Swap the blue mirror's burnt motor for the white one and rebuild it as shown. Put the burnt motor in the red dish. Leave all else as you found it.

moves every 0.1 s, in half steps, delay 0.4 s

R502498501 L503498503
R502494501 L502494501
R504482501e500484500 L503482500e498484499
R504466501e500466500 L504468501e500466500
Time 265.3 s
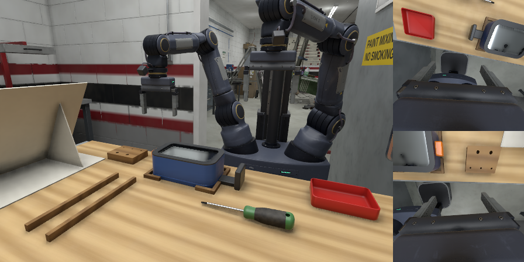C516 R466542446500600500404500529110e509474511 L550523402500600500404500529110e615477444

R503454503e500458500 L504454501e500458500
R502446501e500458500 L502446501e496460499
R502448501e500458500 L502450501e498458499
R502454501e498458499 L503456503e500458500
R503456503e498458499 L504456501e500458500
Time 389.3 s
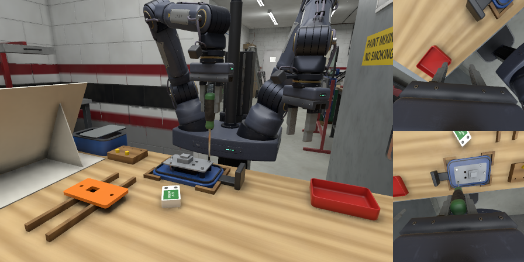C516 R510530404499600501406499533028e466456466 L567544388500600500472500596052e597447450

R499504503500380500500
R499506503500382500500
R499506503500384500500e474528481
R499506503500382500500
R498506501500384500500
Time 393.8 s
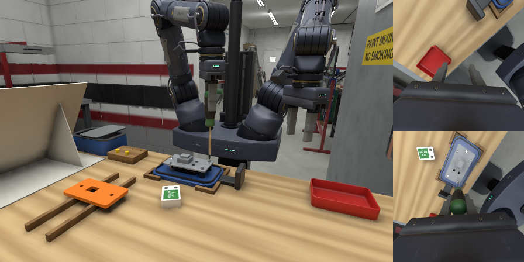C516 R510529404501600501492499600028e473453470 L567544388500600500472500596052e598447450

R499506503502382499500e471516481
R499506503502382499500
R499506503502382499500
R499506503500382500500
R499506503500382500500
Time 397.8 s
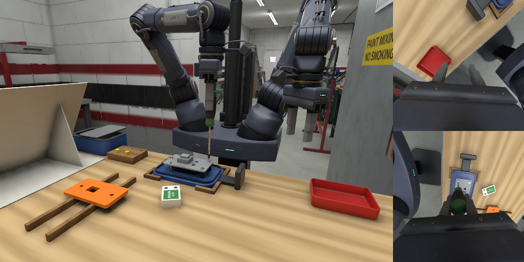C516 R510528404499600500471500404028e457463461 L567544388500600500472500596052e598447450

R502498504500614500500
R502498504499614498500
R499498503500612500500e516490510
R499498503500614500500
R499500503500616500500
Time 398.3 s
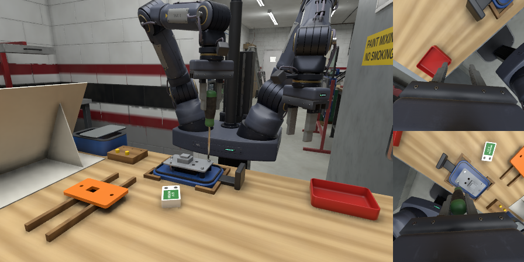C516 R510529404499600500402499480028e463457465 L567544388500600500472500596052e597447450

R499498503498616501500
R499498503498614501500
R501500502500604500500
R501508502500560500500
R499514503500506500500
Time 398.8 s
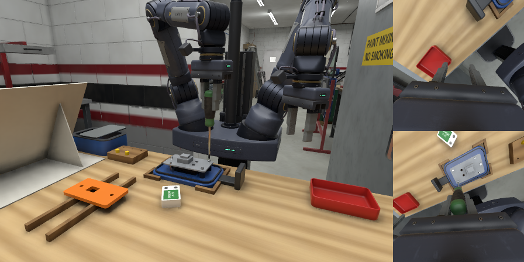C516 R510529404500600501435499576028e469454468 L567544388500600500472500596052e597447450

R497510504499448498500
R498506505499406498500e473512486
R499506503500388500500
R499506503502384499500
R499506503502382499500
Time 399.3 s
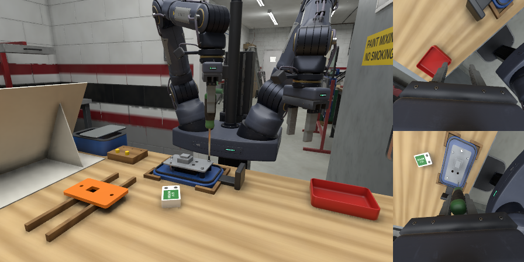C516 R510530404500600501496499600028e473452470 L567544388500600500472500596052e597447450

R499506503500380500500
R499506503500382500500
R499506503500382500500e474520481
R499506503500384500500
R499506503500382500500
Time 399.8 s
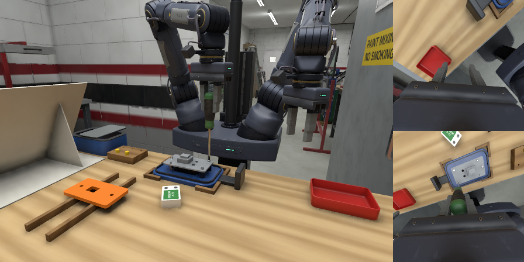C516 R510530404500600501415500553028e467455467 L567544388500600500472500596052e597447450

R499506503500380500500
R499506503500380500500
R499506503500384500500e473526480
R499506503500384500500
R498506501502384499500
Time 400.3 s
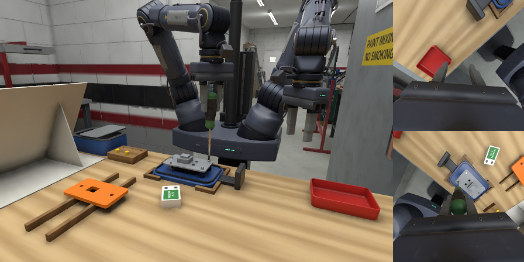C516 R510530404499600500413499450028e461459463 L567544388500600500472500596052e597447450

R498506501500380500500
R499506503500380500500e475530479
R499506503500384500500
R499506503500384500500
R497506504500380500500
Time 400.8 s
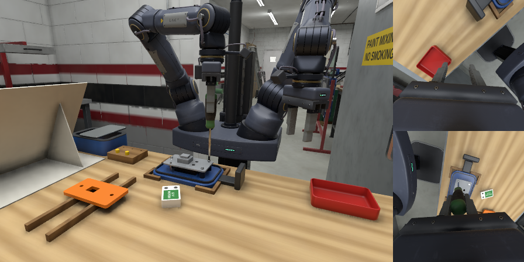C516 R510530404499600499503499400028e455465459 L567544388500600500472500596052e597447450

R496506502500382500500e478538477
R498506501502390499500
R498506501502432499500
R499506503500472500500
hold
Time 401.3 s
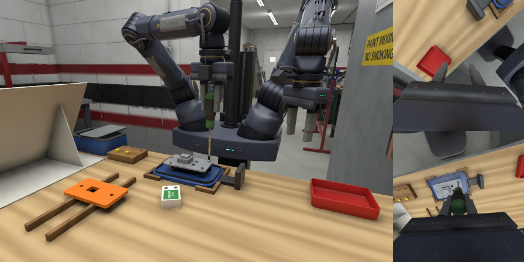C516 R510530404500600499590500457028e450472454 L567544388500600500472500596052e597447450

hold
R499494503499510498500
R499486503499528498500
R499486503500566500500
R499492503500600500500
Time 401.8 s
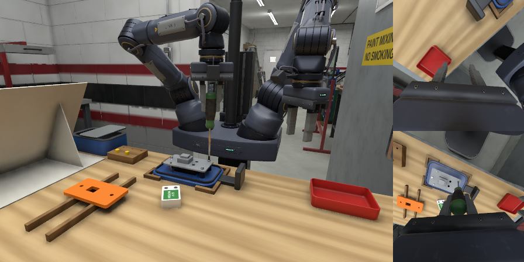C516 R510530404500600499600500508028e448476451 L567544388500600500472500596052e597447450

R499496503500614500500e515474517
R499498503500622500500
R499500503500618500500
R499498503500620500500
R499498503500620500500e520478515
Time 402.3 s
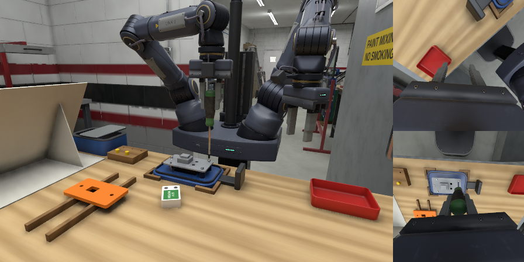C516 R510528404500600499593500463028e450472454 L567544388500600500472500596052e598447450

R501498502498618501500
R499500503500620500500
R499498503500622500500
R499498503500618500500e520484510
R499498503500618500500
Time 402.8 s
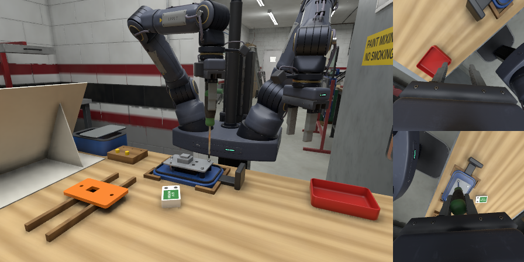C516 R510528404500600500507500400028e455465460 L567544388500600500472500596052e598447450

R499500503500620500500
R500500504500612500500
R502506504500566500500
R499514503500506500500
R498512501500448500500
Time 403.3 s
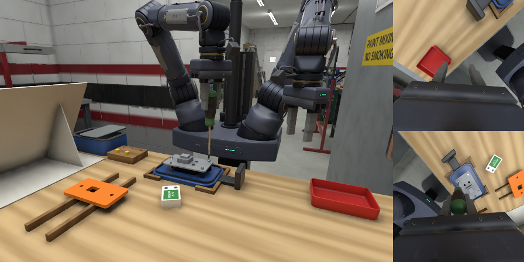C516 R510529404499600500413500450028e461459464 L567544388500600500472500596052e598447450

R499506503500406500500e476518482
R499506503500386500500
R497506504500380500500
R499506503500380500500
R499506503500382500500
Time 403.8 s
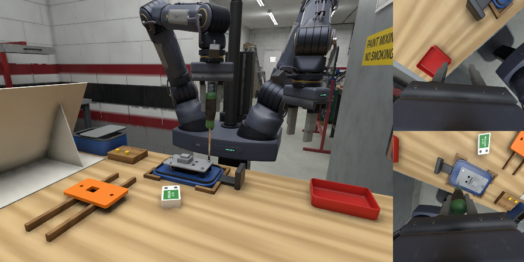C516 R510530404499600500402499482028e463458465 L567544388500600500472500596052e597447450

R499506503500382500500e475528479
R499506503500380500500
R499506503500378500500
R499506503500378500500
R499506503500378500500e476534478
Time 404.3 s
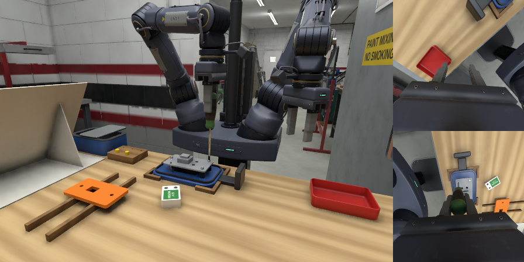C516 R510530404499600499468499405028e457462461 L567544388500600500472500596052e597447450

R499506503500380500500
R498506501502382499500
R499506503502390499500
R499506503500428500500
hold
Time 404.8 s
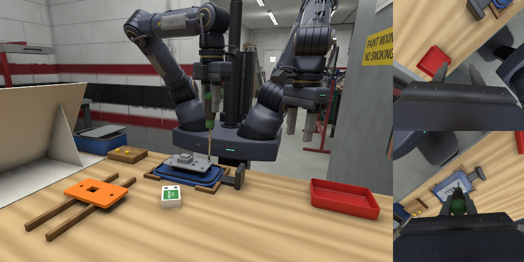C516 R510530404499600499570500429028e451470456 L567544388500600500472500596052e597447450

hold
hold
R499474503500508500500e500498500
R498450501500524500500
R497456499500560500500
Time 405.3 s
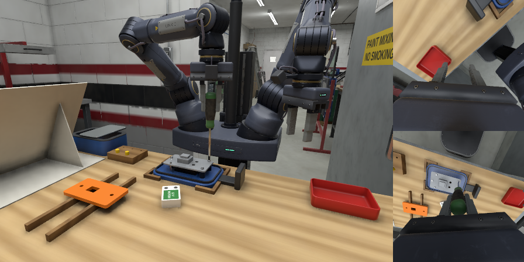C516 R510530404500600499600500495028e449475453 L567544388500600500472500596052e598447450

R496482497500596500500
R495496494500614500500
R497498493500614500500
R497498493500616500500e517482512
R495498494498618501500e516484510
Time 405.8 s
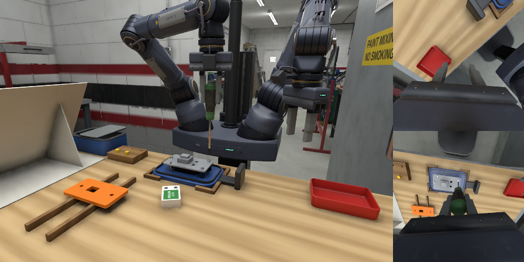C516 R510523403500600499596500473028e450472454 L567544388500600500472500596052e597447450

R495498494498614501500
R496498495500616500500
R497498495500618500500
R497498493500614500500
R495498494498614501500e519490507
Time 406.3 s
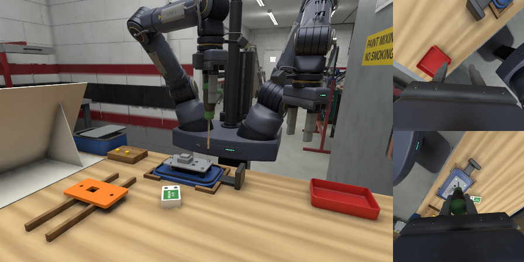C516 R509523401499600500522500403028e455466458 L567544388500600500472500596052e597447450

R495498494498618501500e518490505
R496498495500616500500
R497498493500618500500
R497498493500616500500
R497498493498616501500
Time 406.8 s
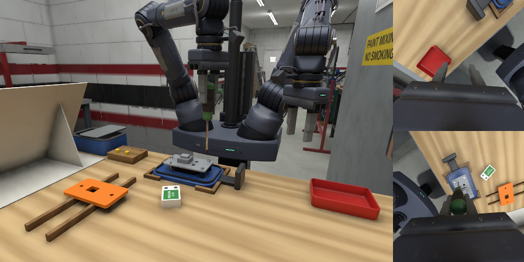C516 R508523399499600500424499435028e461461461 L567544388500600500472500596052e598447450

R496498495498614501500
R496498495499616498500e515494504
R495498494499616498500
R495498494500618500500
R497498495498616501500
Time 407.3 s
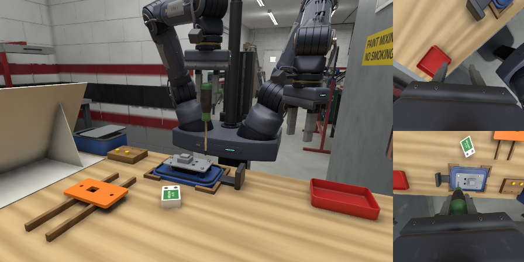C516 R507523396499600501407499537028e467458463 L567544388500600500472500596052e597447450

R497498493498618501500
R497498493500614500500
R495500494500608500500
R496514497500570500500
R498524501e497504495
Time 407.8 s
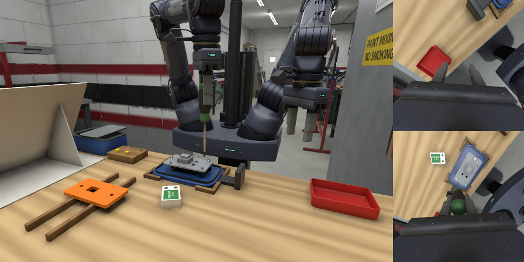C516 R506523394500600501490499599028e473456464 L567544388500600500472500596052e598447450

R500518504500504500500
R499504503
hold
hold
hold
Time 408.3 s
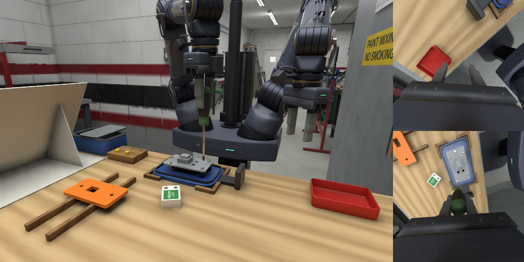C516 R505526392501600501559499581028e477455464 L567544388500600500472500596052e598447450

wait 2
R497508504
R495518503498500501500
R494522501
R498518501500492500500
R499512503500450500500
R499504503500406500500
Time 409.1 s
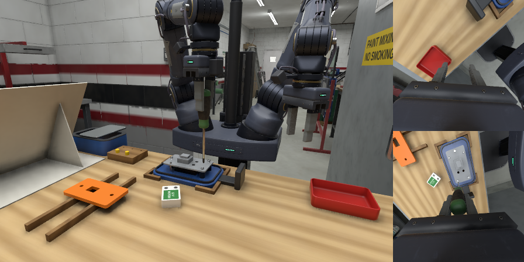C516 R505527392501600500559499581028e477455464 L567544388500600500472500596052e598447450

R499504503500386500500
R499504503500378500500
R499504503500378500500e469516486
R499504503502382499500
R497504504502380499500
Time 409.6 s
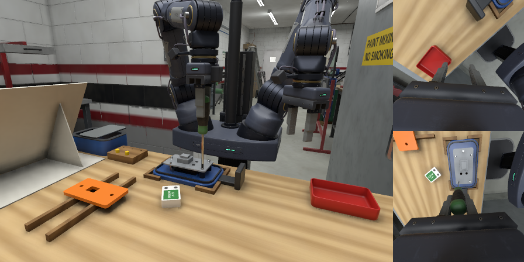C516 R505531392500600500528500596028e475456463 L567544388500600500472500596052e597447450

R497504504502378499500
R497504504500378500500
R499504503500380500500
R499504503500382500500e474520483
R499504503502380499500
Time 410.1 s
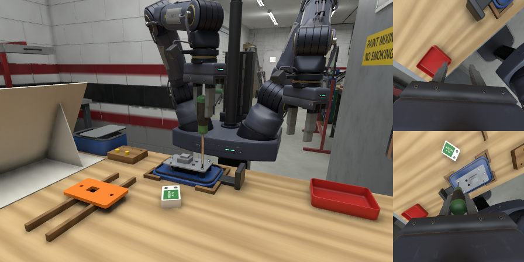C516 R505531392500600501426500568028e468460460 L567544388500600500472500596052e597447450

R497504504502380499500
R497504504500378500500
R499504503500380500500
R499504503501380502500e477526484
R499504503500380500500
